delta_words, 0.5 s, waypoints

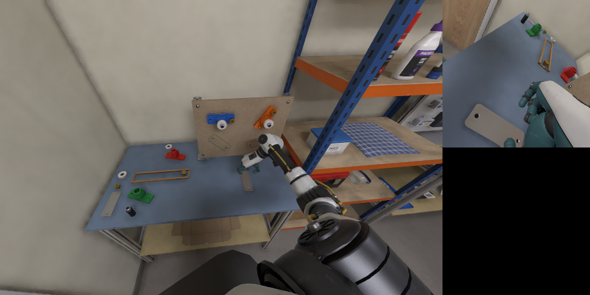R 144 648 502, 0 100 0, -99 0 -11, 35, tips 15 12 111, 16 81 111, 6 43 74, -10 40 66, -21 39 59. Base. Head -30 42. Camera 1544, 0 67 74, 100 0 0

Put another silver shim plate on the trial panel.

R left 2 down 79 tipaway 0 open 1t500500500i500500500m500500500r500500500l500500500 B500500500
